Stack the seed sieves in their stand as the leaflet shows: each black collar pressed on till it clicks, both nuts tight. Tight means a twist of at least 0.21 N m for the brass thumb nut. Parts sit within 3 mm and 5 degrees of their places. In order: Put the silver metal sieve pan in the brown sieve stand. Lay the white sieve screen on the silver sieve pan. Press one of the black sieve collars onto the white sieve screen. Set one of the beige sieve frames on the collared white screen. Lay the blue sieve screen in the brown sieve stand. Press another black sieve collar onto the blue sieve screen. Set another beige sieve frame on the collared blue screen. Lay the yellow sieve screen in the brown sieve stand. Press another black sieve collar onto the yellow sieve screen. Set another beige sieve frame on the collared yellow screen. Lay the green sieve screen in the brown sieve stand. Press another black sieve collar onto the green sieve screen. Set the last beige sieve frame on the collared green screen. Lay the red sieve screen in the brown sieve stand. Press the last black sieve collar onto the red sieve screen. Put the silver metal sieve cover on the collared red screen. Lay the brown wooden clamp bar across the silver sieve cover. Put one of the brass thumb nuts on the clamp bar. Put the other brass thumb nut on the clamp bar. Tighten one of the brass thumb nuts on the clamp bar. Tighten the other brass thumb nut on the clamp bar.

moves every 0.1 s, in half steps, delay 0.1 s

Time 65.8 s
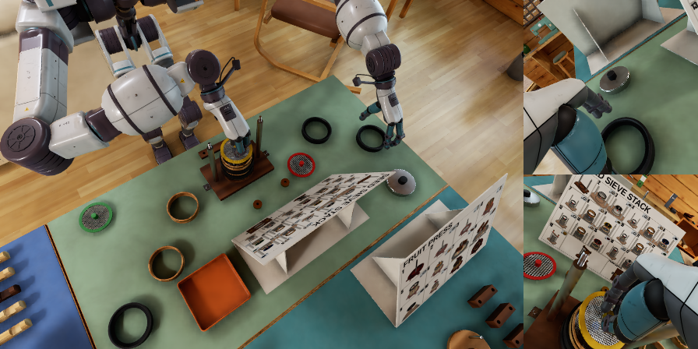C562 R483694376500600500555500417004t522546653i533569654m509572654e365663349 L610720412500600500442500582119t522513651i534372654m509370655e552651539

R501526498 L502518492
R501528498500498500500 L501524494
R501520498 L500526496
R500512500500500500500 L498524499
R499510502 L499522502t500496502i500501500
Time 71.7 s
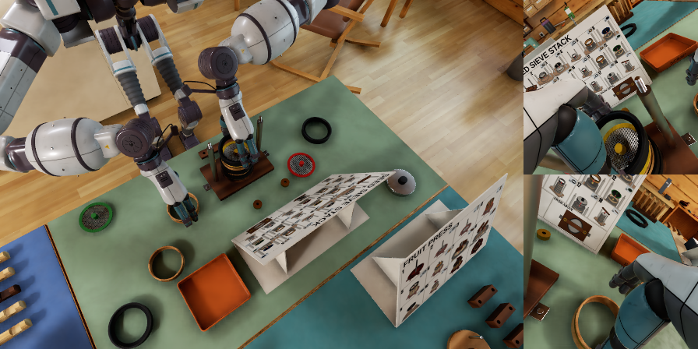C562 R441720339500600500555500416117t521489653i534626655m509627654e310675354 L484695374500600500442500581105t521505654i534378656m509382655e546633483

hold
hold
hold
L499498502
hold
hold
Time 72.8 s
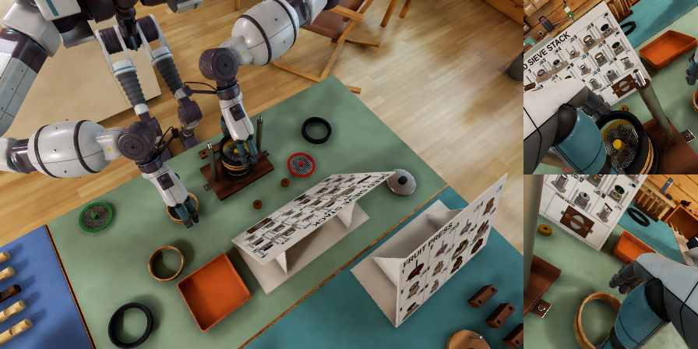C562 R441725339500600500556500417117t521489653i534626655m509627654e310677354 L485698375500600500442499581105t521505654i534378656m509382655e547635483

R500516500t500506500i500496500m500495500 L500516500
R500508500i500496500m500495500 L500514500
R500504500t500505500i500496500m500495500 L500512500
Rt500506500i500496500m500495500 L500514500
Rt500506500i500496500m500495500 L500514500
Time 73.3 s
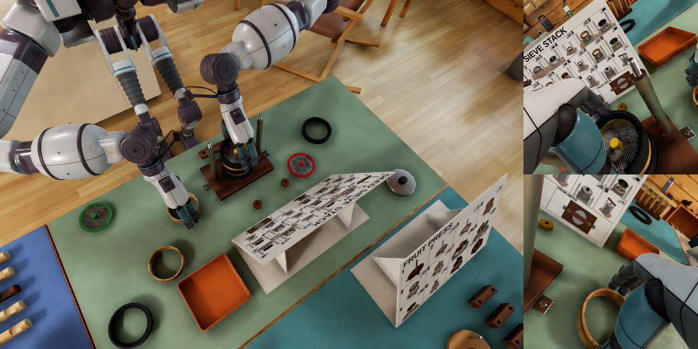C562 R441727339500600500556500417104t522496653i534621655m509621654e310679355 L485701375500600500442499581105t521505654i533378656m509382655e547636483

Rt500506500i500496500m500495500 L500516500
Rt500506500i500496500m500495500 L500516500
Rt500501500i500496500m500499500 L500508500
Rt500504501i500501500m500499500 L500506500
Rt500510501i500498500m500496500 L500506500
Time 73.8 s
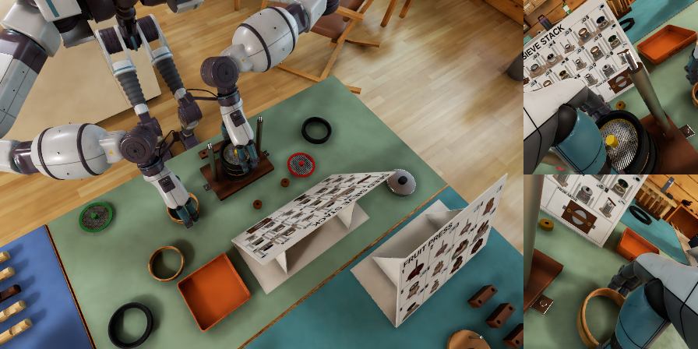C562 R441727339500600500556500417095t522501653i534616655m509616654e310679355 L485703375500600500442500581105t521505654i533378656m509382654e547638483

Rt500517501i499495501m500493500
Rt500517500i499492501m500491500
Lt501489502i500501500m500507500
L500504500t500496501m500502500
Lt500501500i500499500m500499500
L500502500
Li500498499m500499500
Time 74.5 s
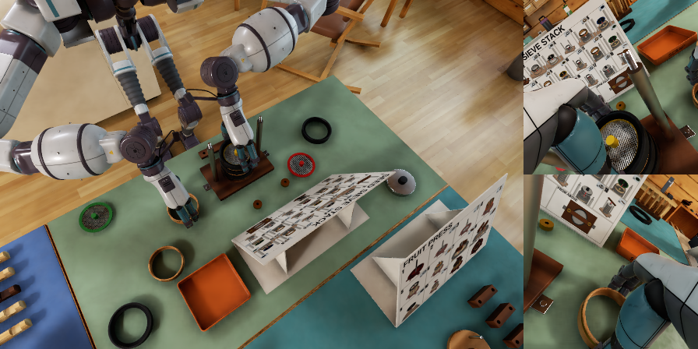C562 R441727339500600500556500417093t521503653i534616655m509616654e310679355 L485703375500600500442500581107t521507653i533378656m509381654e547638483

Lt500500501m500499500
L500500500t500502500m500497500
Lt500505499i500496499m500492500
L500494500t501505499i500492498m500490500e501488503
L500464500t501505498i500490497e498474503
R500496500 L504428500t500502499i500494498e500464509
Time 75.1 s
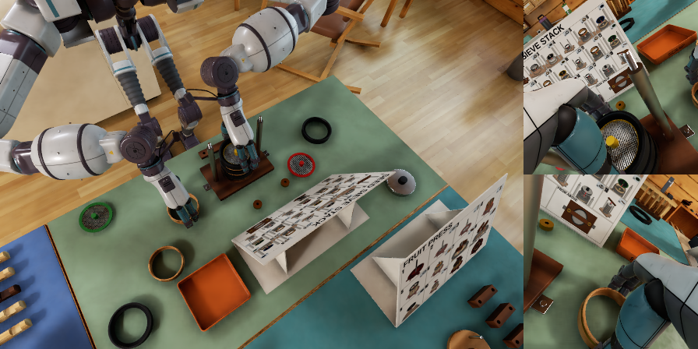C562 R441727339500600500556500417093t521503653i534616655m509616654e310679355 L485703375500600500442500581117t521512652i533376655m509373655e547637483

R499472502e501498498 L521410500e500460521
R499448511e502480492 L540406502e504462530
R496436537e503466490 L562412505500498500500e507468545
R494438568e507472492 L576426511500496500500e509478553
R493446586e516480493 L588452524500496500500e517494564
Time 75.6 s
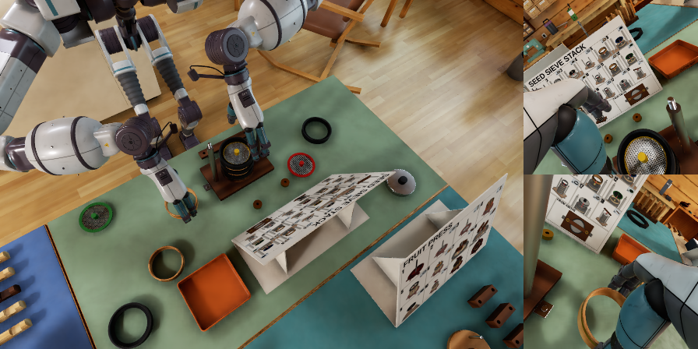C562 R440718342501600500556500417093t521503653i534616655m509616654e310674354 L493681375500600500441500581119t521514651i533370653m509370654e547628490

R497452595e524484490 L593474534500496500500e520508575
R503456598e536486488 L594506546500496500500e518522583
R509456599e552486485 L587530553498496499500e516530587
R518456595501498503500e564486483 L579550556498496499500e509536586
R527452591501496503500e585482483 L571558558500496500500e509538583
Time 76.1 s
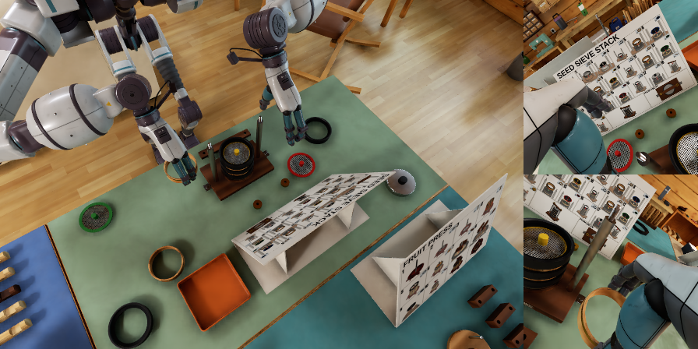C562 R440705367501600500556499417093t521503653i534616655m509616654e317670351 L517677386500600500438500579119t521514651i533370653m509370654e552631511

R541450587e598478481 L569564557e503538580
R553448578502496501500e606468486 L567566556500496500500e500536578
R570452562e612438489 L564568557e497534574
R584458542e605416492 L564568554500496500500e496532573
R594472509e587424501 L564568554e494532568
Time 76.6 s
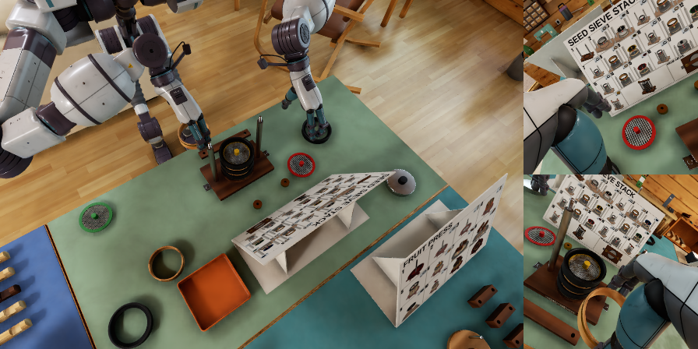C562 R452692389500600500558500418093t521503653i534616655m509616654e342661347 L536694401500600500436499577119t521514651i533370653m509370654e553641533

R596490476500502500500e570458505 L565568552498498499500e488528567
R591506452500504500500e554490505 L561572550498498499500
R582516440501504498500e544510507 L559574547500498500500
R566520443e529514505 L548562536500498500500
R546518455499502497500 L533546528
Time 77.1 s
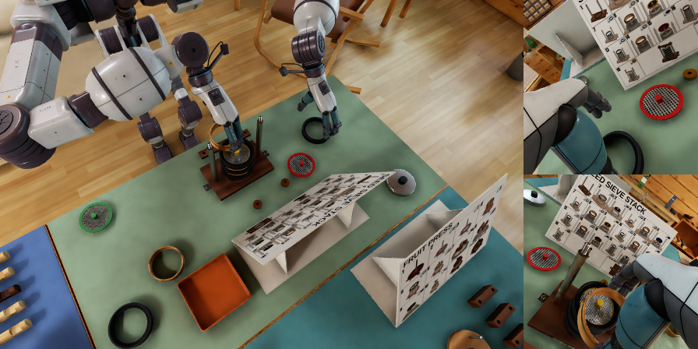C562 R477689382499600500556501417093t521503653i534616655m509616654e362651348 L553713415500600500434500575119t521514651i533370653m509370654e550648550

R522510473 L517522514
R505504491
hold
hold
hold
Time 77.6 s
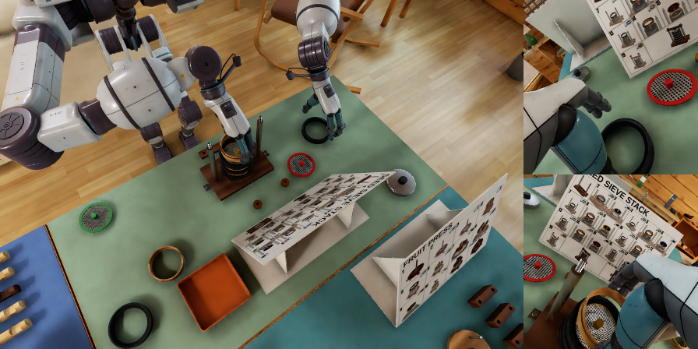C562 R483692376500600500555500417093t521503653i534616655m509616654e364653349 L558720419500600500434500575119t521514651i533370653m509370654e549650554

hold
hold
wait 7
R499506502
R498512503
R498514503
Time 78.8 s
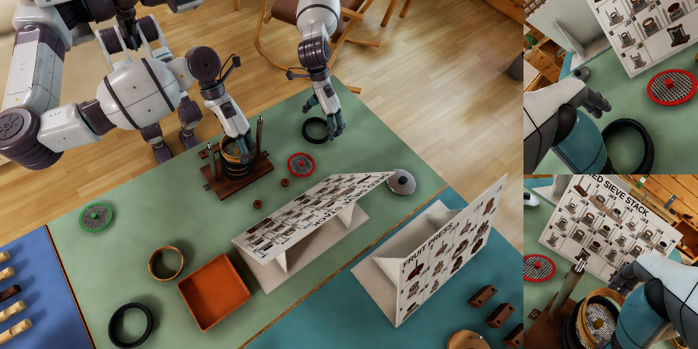C562 R483692376500600500555500417093t521503653i534616655m509616654e364653349 L558720419500600500434500575119t521514651i533370653m509370654e549650554

R499514502
R499514502
R500514500
R500512500
R500512500
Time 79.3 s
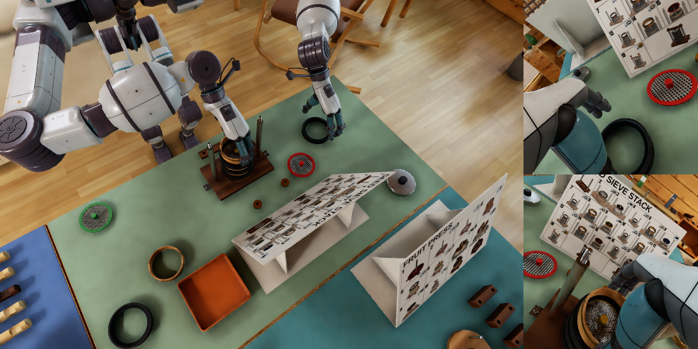C562 R483696377500600500555500417093t521503653i534616655m509616654e364655349 L558720419500600500434500575119t521514651i533370653m509370654e549650554

R500510500
R500506500
R500504500
R500504500
R500504500
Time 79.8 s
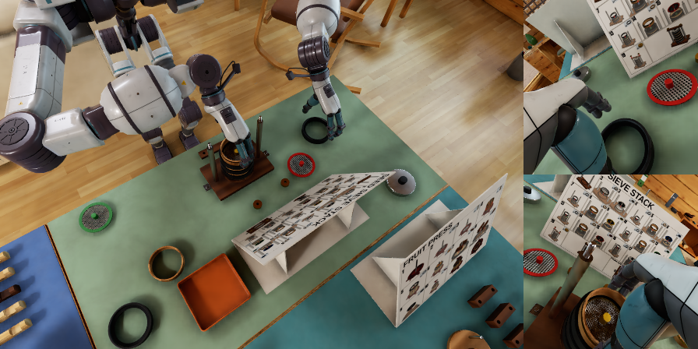C562 R483698377500600500555500417093t521503653i534616655m509616654e364657349 L558720419500600500434500575119t521514651i533370653m509370654e549650554

hold
hold
hold
R500504500
R500506500
Rt502516501
hold
hold
L500500500
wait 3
R500504500t501512500i500494500m500493500
Rt500504500i500498500m500498500
R500502500t500499500i500501500m500501500
hold
R500500500i500501500m500501500
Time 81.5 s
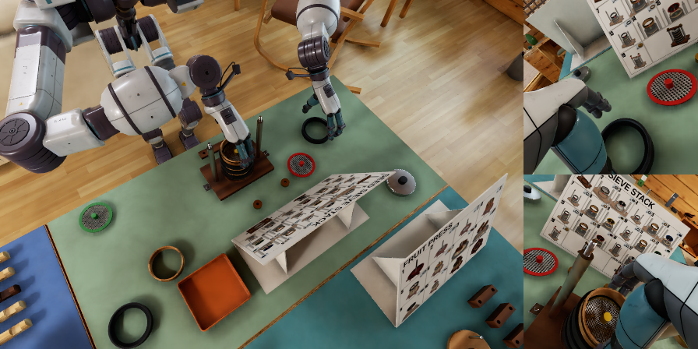C562 R483699377500600500555500417096t522501653i534618655m509618654e364657349 L558720419500600500434500575119t521514651i533370653m509370654e549650554

Rt500499500i500501500m500501500
R500498500t500497500i500503500m500503500
R500494500t500491500i500507500m500507500e500488500
R500470500t500490500i500508500m500508500e498476499
R495446504t500492500m500505500e503470499
R478450522e498474499
R459468541t500502500i500498500m500497500e489484499
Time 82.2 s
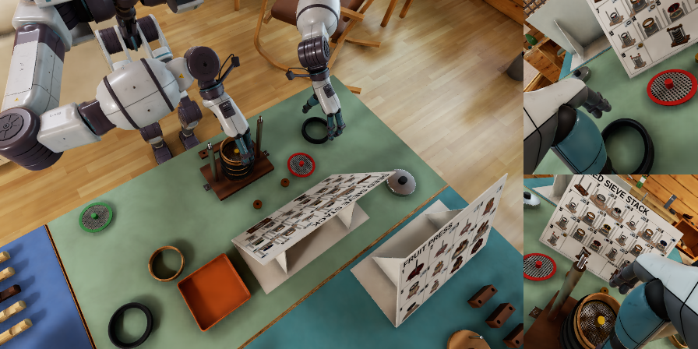C562 R482691378500600500555500417117t521490653i534628654m509626654e364653349 L558720419500600500434500575119t521514651i533370653m509370654e549650554

R438482553500502500500t500507500i500494500m500494500e472488496
R421494559502504501500t500509500i500492500m500491500e466496495
R408504549502504501500t500510500i500491500m500490500e450476495
R403514535501506503500t500510500i500490500m500489500e435464493
R399516508501508503500t500511500i500490500m500489500e420480496
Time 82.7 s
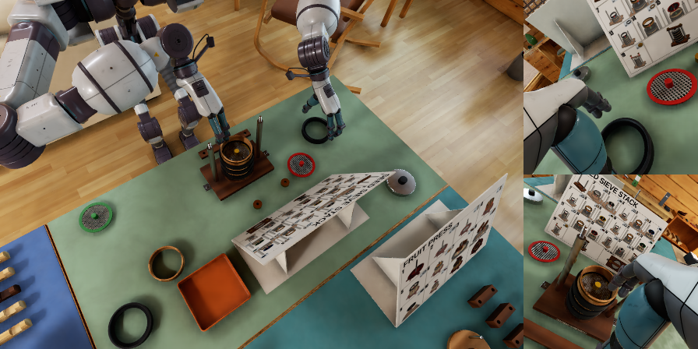C562 R459689392501600500552499415092t522502653i534615655m509614654e351647347 L558720419500600500434500575119t521514651i533370653m509370654e549649554

R400524483501510503500t500512500i500489500m500489500e403506496
R405528461502512501500t500511500i500489500m500489500e393520502
R413530447502512501500t500510500i500489500m500489500e388522508
R419528436501512503500t500510500i500489500m500489500e385516513
R421530433501512503500t500509500i500489500m500489500e387514522
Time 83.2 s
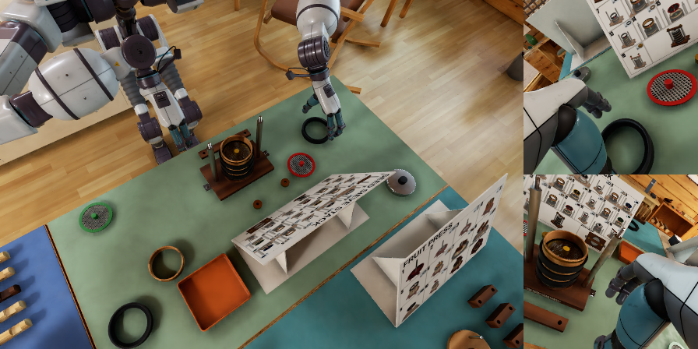C562 R436695383501600500544500410062t522517653i534600655m509598654e328650347 L558720419500600500434500575119t521514651i533370653m509370654e549650554

R424530430501512503500t500509500i500489500m500489500e391514526
R425530428499512502500t500509500i500489500m500490500e396514531
R425528428500512500500t500509500i500494500m500495500e399512537
R425528428500512500500t500503500i500496500m500497500e401514541
R424530432500512500500t500503500e404522545
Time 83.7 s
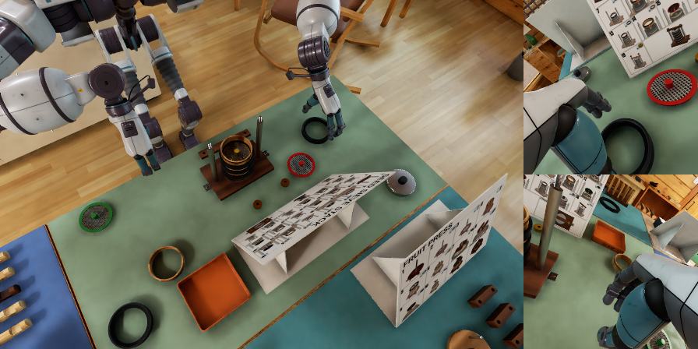C562 R416703364500600501534501406034t522531653i534585655m509584654e298654355 L558720419500600500434500575119t521514651i533370653m509370654e549649554

R422528435498512499500t500502499i500497499m500497499e411516549
R422528435497514501500t500501500i500499500m500499500e416504547
R419528436499514502500t500501500
R418528438500512500500
R419530441498510499500m500501500
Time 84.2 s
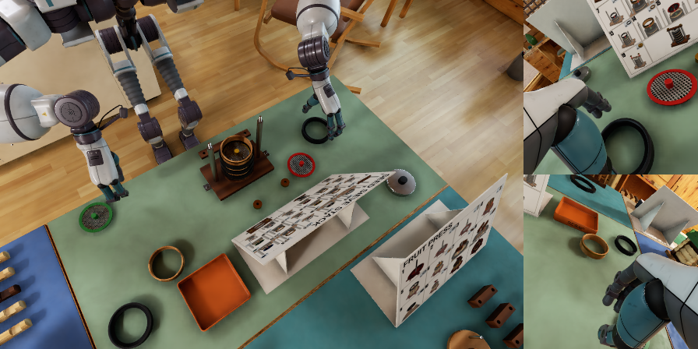C562 R394711346500600501522501403030t522532653i534583655m509583654e274657368 L558720419500600500434500575119t521514651i533370653m509370654e549650554

R419532441498508499500
R422532443500508500500
R436526450
R455520466
R478510483
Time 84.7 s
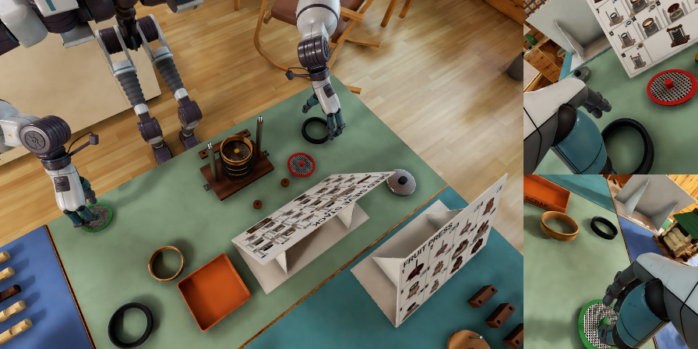C562 R374719331500600501516501401030t522533653i534583655m509583654e258656382 L558720419500600500434500575119t521514651i533370653m509370654e549650554

R492504493
hold
hold
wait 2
R502502501
R505510503
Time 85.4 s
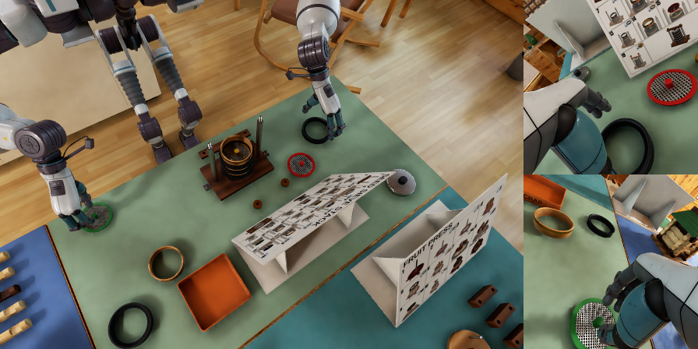C562 R373720330500600500516500401030t522533653i534583655m509583654e256656384 L558720419500600500434500575119t521514651i533370653m509370654e549650554

R507520504
R504528500
R501530498t500502500i500497500m500499500e505500496
R500522500t500505500i500494500m500496500
R500510500i500494500
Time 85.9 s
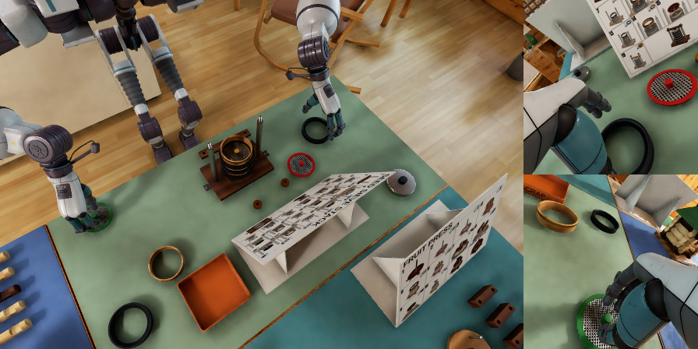C562 R374726330500600501516501401029t522534653i534582655m509583654e257657383 L558720419500600500434500575119t521514651i533370653m509370654e549650554

R499504502t499505500i500494500m500496500
Rt499504500i500494500m500496500
R500500500t500504500i500494500m500496500
Rt500504500i500493499m500496500
Rt500505500i500493499m500496500
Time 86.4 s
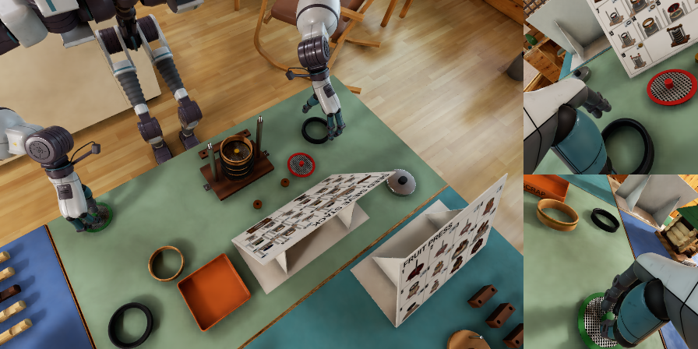C562 R374727330500600501516500401013t521540653i534572655m509576654e257657383 L558720419500600500434500575119t521514651i533370653m509370654e549650554

Rt500505500i500494500m500496500
Rt500500499i499500500m500495500
Rt500499500m500495500
Rt501505499i499497499m500499500
Rt501512497i499493498m500499498
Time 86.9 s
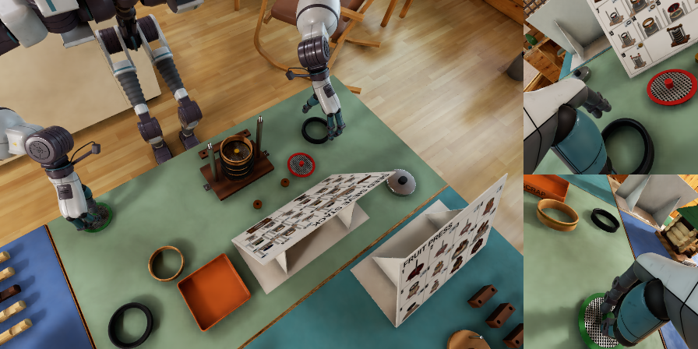C562 R374727330500600500516500401008t521541653i533569655m509571655e257657383 L558720419500600500434500575119t521514651i533370653m509370654e549650554

Rt501515496i499492498m500499498
Rt501512497m500497498
Rm500495498
hold
R500498500
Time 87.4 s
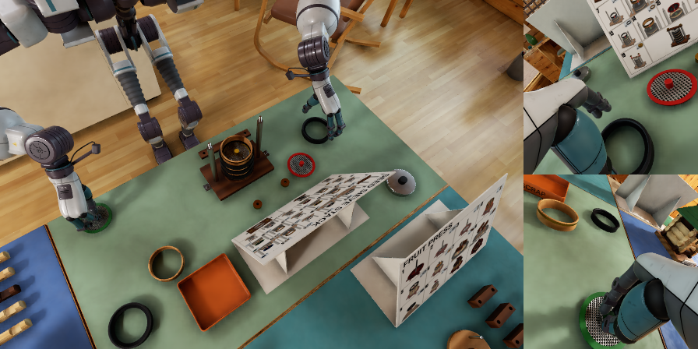C562 R374727330500600500516500401004t521545653i534566655m509573654e257657383 L558720419500600500434500575119t521514651i533370653m509370654e549650554

R502480501
R507454504
R528444520500498500500
R555446537500494500500
R575456551499492502500t502512496m499494498
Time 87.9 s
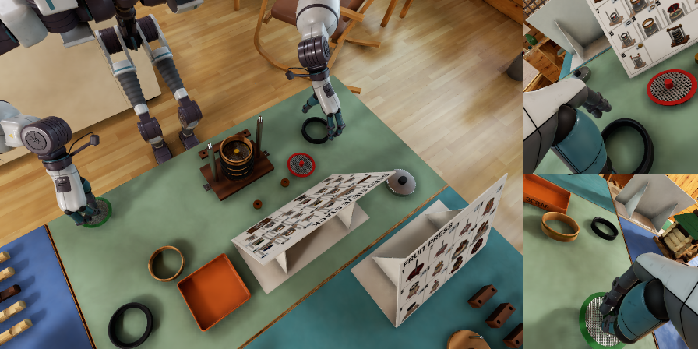C562 R378718333500600500517500401004t521545653i534566655m509573654e258656382 L558720419500600500434500575119t521514651i533370653m509370654e549650554

R583464556499490502500t502513495i498493497m499493497e565498445
R586468560502488501500t502515495e571496443
R585470561502490501500e578500443
R586470564500490500500t502512496e587500443
R586470564501490498500t502514496m500493497e589496447
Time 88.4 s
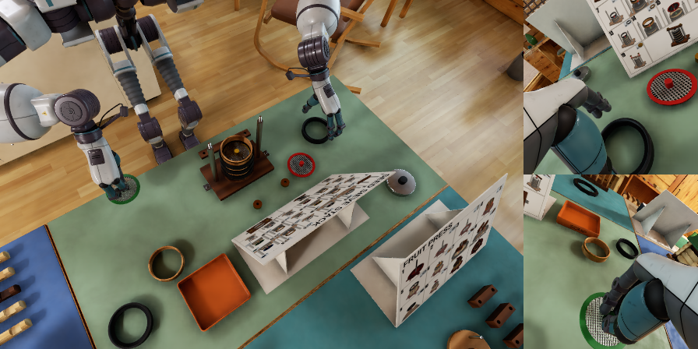C562 R400708349500600500526500404003t521546653i534566654m508572654e275656368 L558720419500600500434500575119t521514651i533370653m509370654e549650554

R582472567503488499500e594496452
R582470567502488501500e600494453
R582468567500490500500e603490455
R582468567500490500500e608488459
R582468567500490500500e615486466
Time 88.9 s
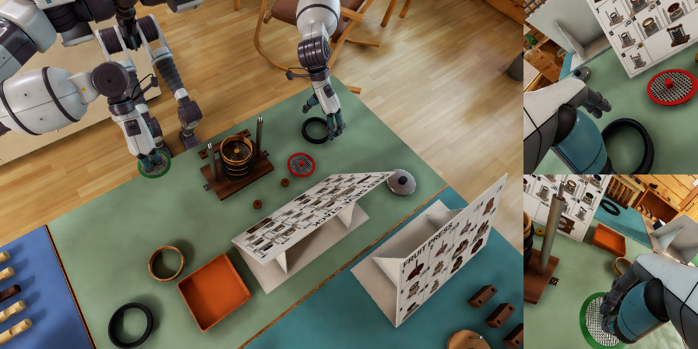C562 R423700367500600500536500407003t521546653i534566654m509572654e301655354 L558720419500600500434500575119t521514651i533370653m509370654e549649554

R584466563500490500500e617484471
R585468561502490501500e614482477
R588468556503488499500e617482488
R593470547501488498500e611478494
R596472538500490500500
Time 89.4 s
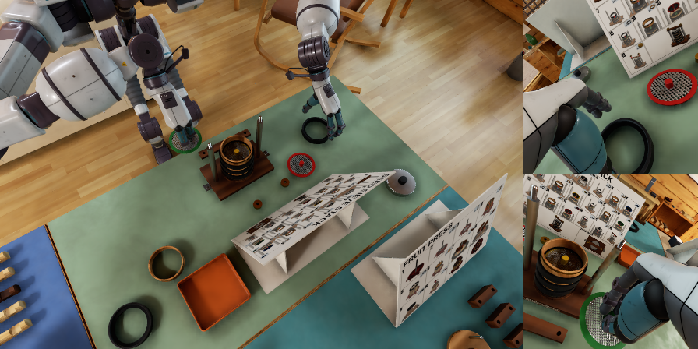C562 R446691384500600501545501411003t521546653i534566654m509572654e333650347 L558720419500600500434500575119t521514651i533370653m509370654e549650554

R600474522500490500500t501512496i499494498
R603478505501488498500t501509497i499495498m500495497
R601486479499490497500t501511496m500494497e567490508
R594494459499492497500t501512496i498494498m500493497e551492508
R573500452t501514496m499492497
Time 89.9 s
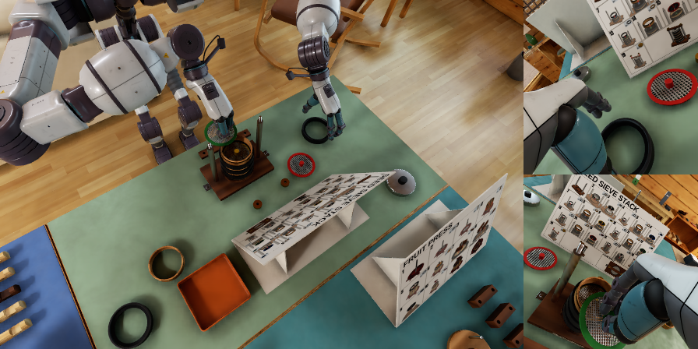C562 R474685385499600500553501415003t521546653i534566654m509573654e359646348 L558720419500600500434500575119t521514651i533370653m509370654e549649554

R550506452i498493498
R526506466
hold
Rt501512496i499494498m500493497
Rt501509497i499496498m500494497
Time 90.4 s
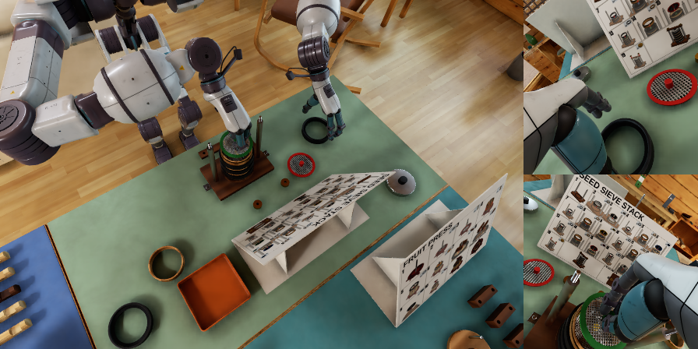C562 R483686377500600501554501416003t521546653i534565655m508573654e365647349 L558720419500600500434500575119t521514651i533370653m509370654e549649554

hold
hold
Ri499497499
hold
hold
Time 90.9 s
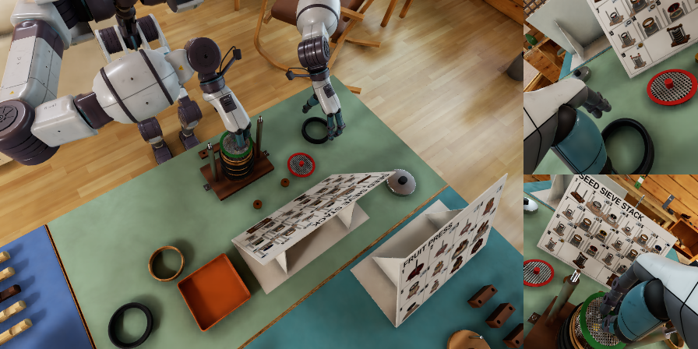C562 R483686377500600500554500416003t521546653i534566654m508573654e365647349 L558720419500600500434500575119t521514651i533370653m509370654e549649554

hold
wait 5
R499516502 L501512498
R499532502 L504524497
R499530502 L504528497
R500518500 L501526498
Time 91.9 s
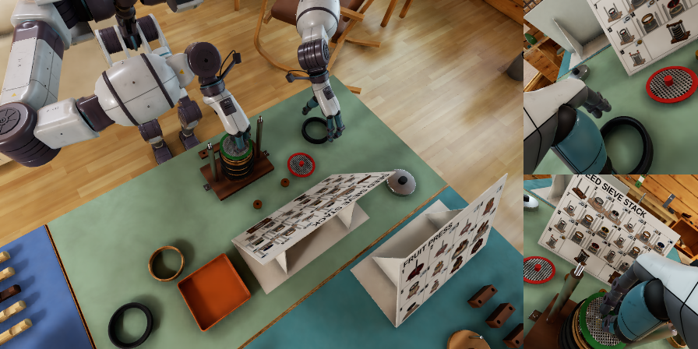C562 R483690377500600500554500416003t521546653i534566655m508573654e365649349 L559723419500600500434500575119t521514651i533370653m509370654e549650553

R500510500 L500524500
R500508500e498498499 L500522500t500492502i500505501m500502500
R500506500 L500516500t500488502i500508501m500505500
R500506500 L500510500m500505500
R500506500 Lt500496500i500505500m500505500
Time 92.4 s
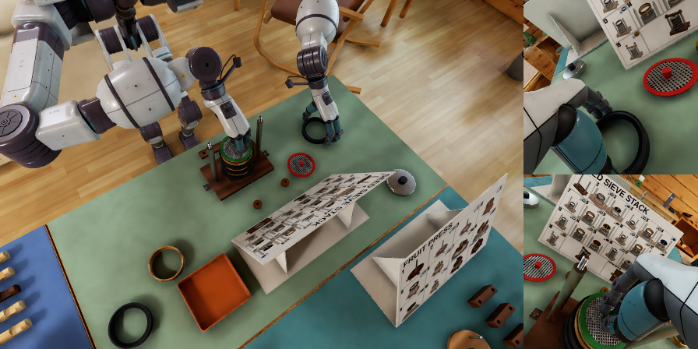C562 R483693377500600500554500416003t521546653i534566655m508573654e364651349 L559729419500600500434500575111t521506653i533376655m509373654e549651552

Lt500502500i501500500m500505500
R500502500 Lm500505500
R500502500 Li500499500m500505500
Lm500505500
Lt500498500i499501500m500501500
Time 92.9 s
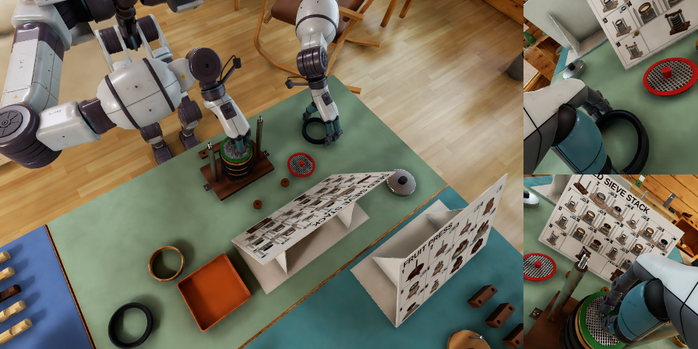C562 R483694377500600500554500416003t521546653i534566654m508573654e364651349 L559729419500600500434500575109t521507653i534377654m509380654e549651552

Lt500492501i500504501m500502500
Ri499496498 Lt500485502i500507501m500505500
Rt501511496i499495498m500493497 Lt500483502i500508501m500508500
Rt500509497i499496498
Rt500506498i499498499m500495498 Lt500484502i499508501m500510500
R500500500t500502500i500499500m500498500
R500498500t500500501i500501500m500501500
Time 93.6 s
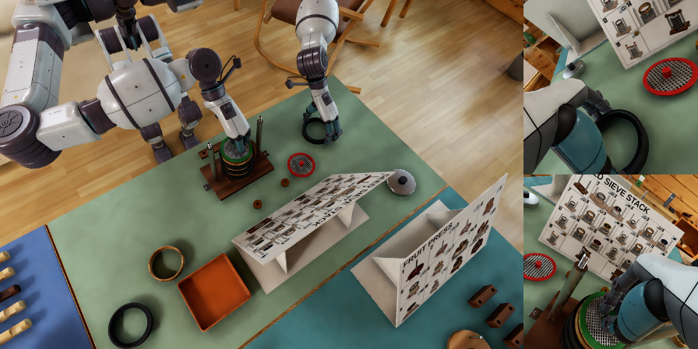C562 R483694377500600500554500416004t521545653i534566654m508573654e364651349 L559729419500600500434500575103t521504653i534380655m509381654e549651552

Rt500499500
R500498500i500501500m500501500 L498496499
Rt500499499i500501500m500501500 L497472501
Rt500497500i500503500m500503500 L490446501
Rt500494500i501511500m500508500 L463436500500502500500
